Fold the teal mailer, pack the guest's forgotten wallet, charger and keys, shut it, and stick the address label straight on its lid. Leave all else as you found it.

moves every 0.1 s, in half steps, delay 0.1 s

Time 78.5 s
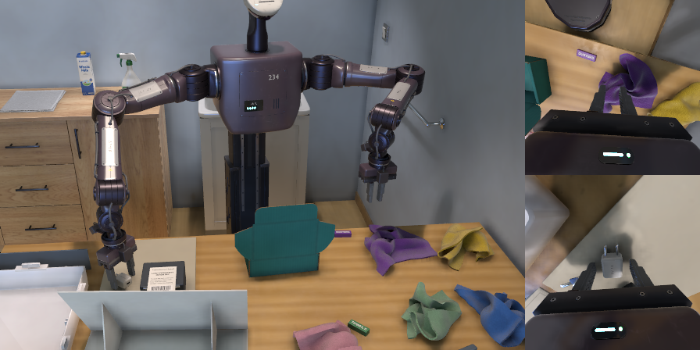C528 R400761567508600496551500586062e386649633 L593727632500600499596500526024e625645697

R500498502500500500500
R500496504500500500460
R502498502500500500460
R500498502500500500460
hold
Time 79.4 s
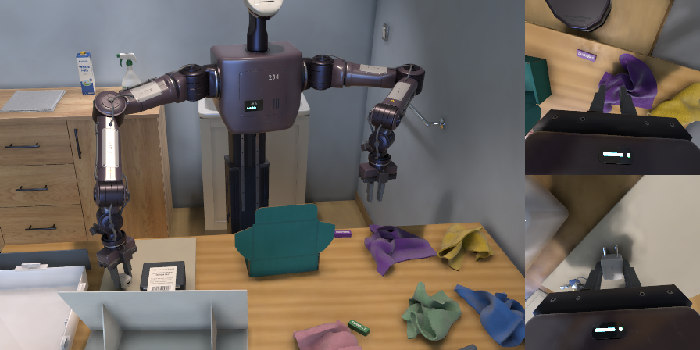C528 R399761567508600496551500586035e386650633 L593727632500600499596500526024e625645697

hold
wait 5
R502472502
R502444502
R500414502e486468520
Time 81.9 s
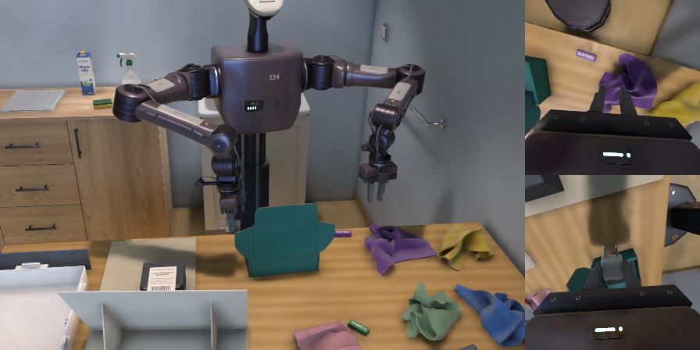C528 R484731597508600500500500600035e407638616 L594727632500600499596500526024e625646697

R625498525500478498500e619498463
R623498525500480498500e618500473
R621500525500484500500e619506483
R617512524e622512495
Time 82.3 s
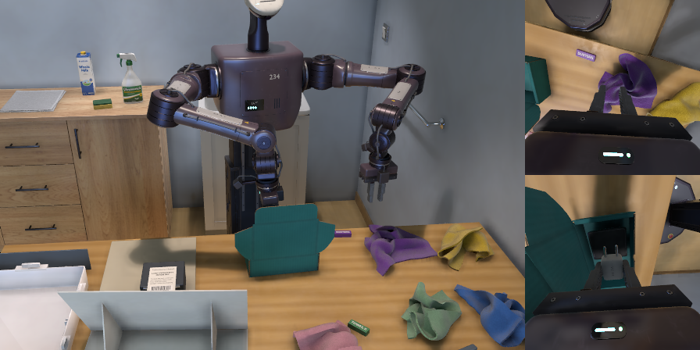C528 R512731602508600501485500599035e433638607 L594727632500600499596500526024e625645697

R603526521500498498500
R564542515
R527550507
R504534502
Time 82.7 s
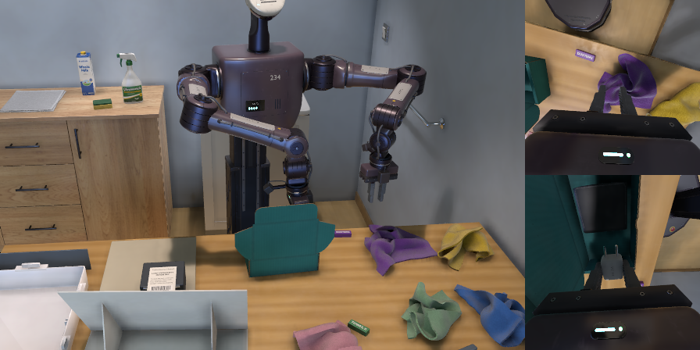C528 R532738606508600502482499598035e455642607 L594727632500600499596500526024e626646697

hold
hold
hold
hold
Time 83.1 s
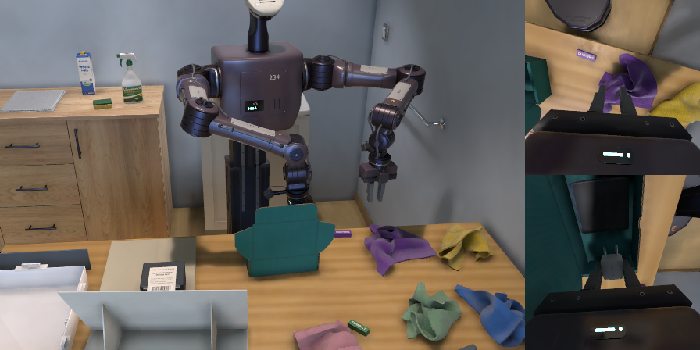C528 R532741606509600502483500598035e457645607 L594727632500600499596500526024e625646697

hold
R494500501
hold
R494498501
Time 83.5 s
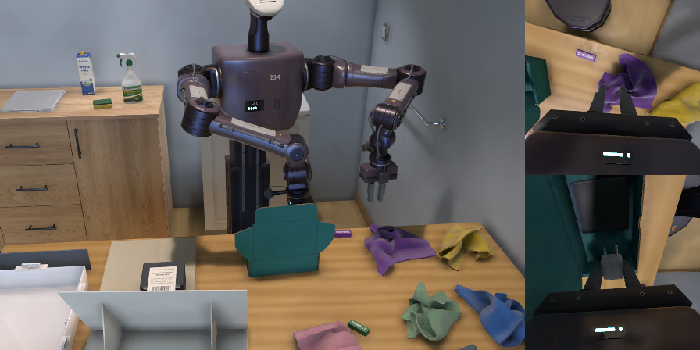C528 R531741606508600502482500598035e456645607 L594727632500600499596500526024e625646697

hold
hold
hold
R499522494
R501548488
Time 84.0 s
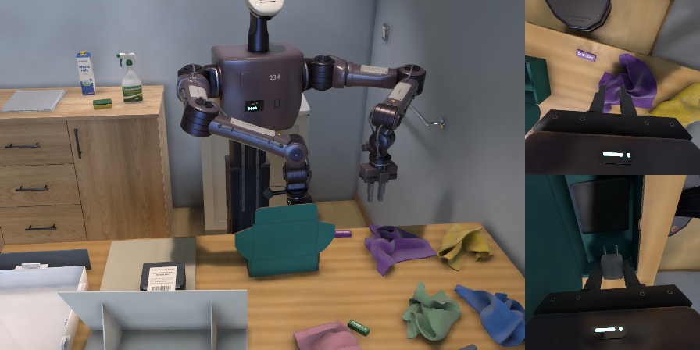C528 R531741606508600502482500598035e456645607 L594727632500600499596500526024e625646697

R499570492
R498578498e521540508
R496568502
R498548502498500500510
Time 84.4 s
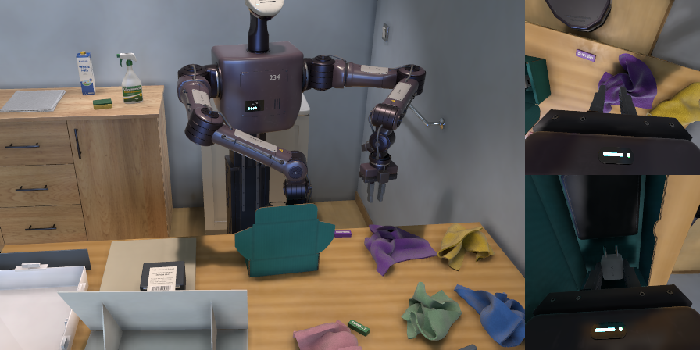C528 R532756604508600502482499598035e460653609 L594727632500600499596500526024e625646697

R496524502
hold
R496498500
hold
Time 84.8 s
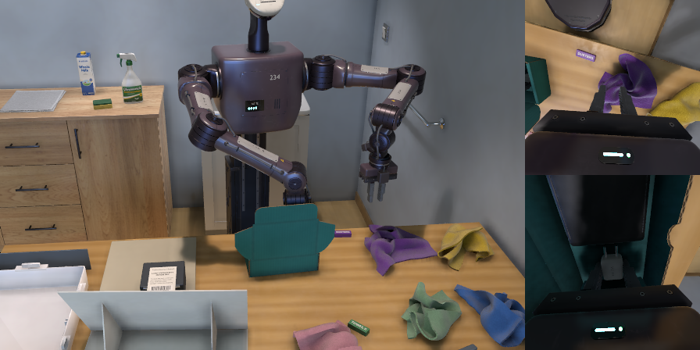C528 R532763604508600501482500598035e461656609 L594727632500600499596500526024e626646697

hold
hold
hold
R498462502
R496422500
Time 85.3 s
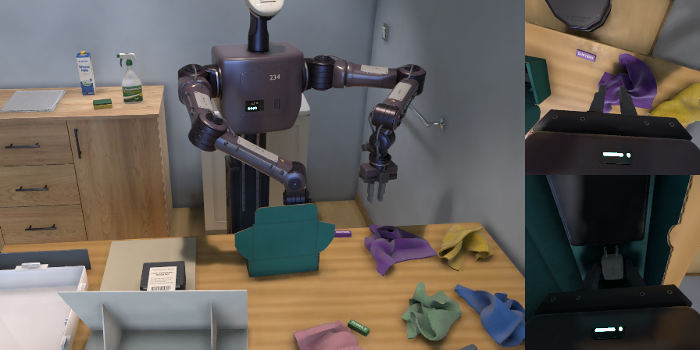C528 R531762604508600501482500598045e461656609 L594727632500600499596500526024e625646697

R484398500
R464394498e455438489
R427420490500504500500e425448490
R390460486502510500527e395470495
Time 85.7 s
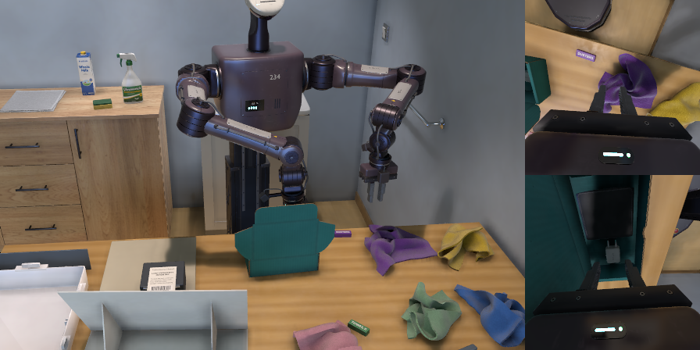C528 R526740603508600501483501599045e453645607 L594727632500600499596500526024e625645697

R371486481502524502500
R369496480502538502500
R371500481502542502500
R370500484502544504500e395498533
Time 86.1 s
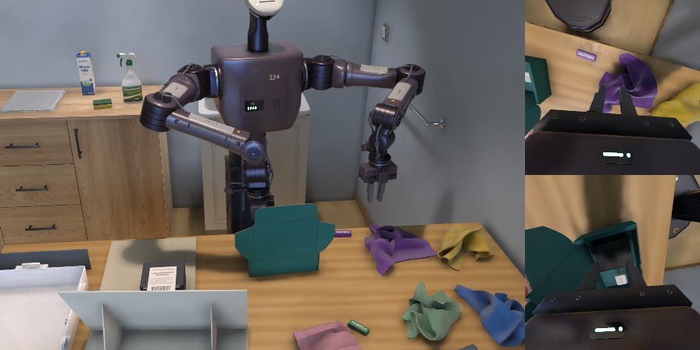C528 R498737598508600500505499600054e428641608 L593727632500600499596500526024e625645697

R371500479502544504500e402496541 Le497500492
R374498471502544504500e412500544
R379498457500544504500e428500542
R381502444500544504500e442502538 Le501504494
